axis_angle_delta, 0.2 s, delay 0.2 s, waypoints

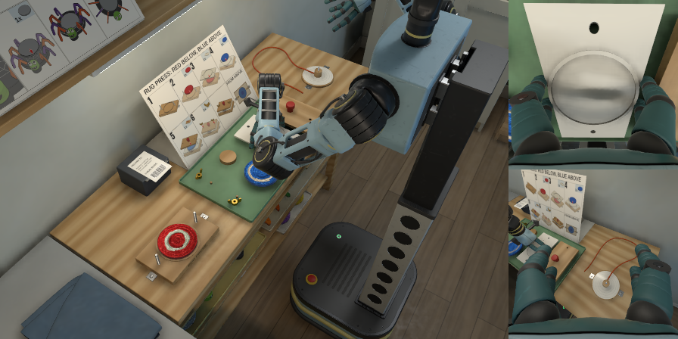R 417 -351 298, 69 46 -56, 52 -85 -5, 112, tips 19 -66 131, 19 66 131, -19 66 131, -19 -66 131. L 426 29 28, 0 0 -100, 1 -100 0, 112, tips 19 71 128, 19 -70 129, -19 -70 129, -19 71 128. Base. Camera -142 972 1141, 36 -54 -76, -83 -55 0

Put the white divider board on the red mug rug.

right position: 0.0 0.0 0.0; rotation: -0.13 -0.28 0.95 0.5; index: 0.0 0.0 0.0; middle: 0.0 0.0 0.0; ring: 0.0 0.0 0.0
left position: 0.0 0.0 0.1; rotation: 0.67 -0.29 -0.68 0.3; gripper: 10.8; thumb: 0.0 -1.0 0.4; index: 0.0 1.5 0.5; middle: 0.0 1.7 0.6; ring: 0.0 -1.6 0.6
base: 0.1 0.0 0.0
